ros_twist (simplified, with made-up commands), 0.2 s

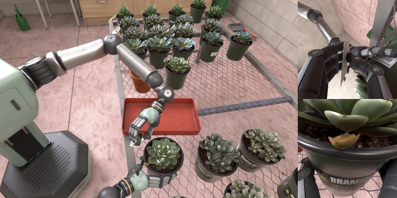R 715 242 78, 33 93 -18, 94 -30 18, 126, tips 0 -74 145, 23 80 143, 0 71 145, -23 65 147. L 592 253 143, -3 -92 -39, 66 27 -70, 0, tips 0 4 142, 23 -8 145, 0 -7 146, -23 -6 146. Camera 816 -37 801, -35 57 -74, 84 55 3

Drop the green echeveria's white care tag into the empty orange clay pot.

right_twist: {linear: {x: 0.000, y: 0.000, z: 0.000}, angular: {x: 0.00, y: 0.00, z: 0.00}}
right_gripper: {position: 0.113}
right_thumb: {thumb_x: 0.000, thumb_y: 0.000, thumb_z: 0.000}
right_index: {index_x: 0.000, index_y: 0.008, index_z: -0.005}
right_middle: {middle_x: 0.000, middle_y: 0.000, middle_z: 0.000}
right_ring: {ring_x: 0.000, ring_y: 0.000, ring_z: 0.000}
left_twist: {linear: {x: 0.004, y: 0.005, z: 0.000}, angular: {x: 0.00, y: 0.00, z: 0.00}}
left_gripper: {position: 0.000}
left_thumb: {thumb_x: 0.000, thumb_y: 0.000, thumb_z: 0.000}
left_index: {index_x: 0.000, index_y: 0.000, index_z: 0.000}
left_middle: {middle_x: 0.000, middle_y: 0.000, middle_z: 0.000}
left_ring: {ring_x: 0.000, ring_y: 0.000, ring_z: 0.000}
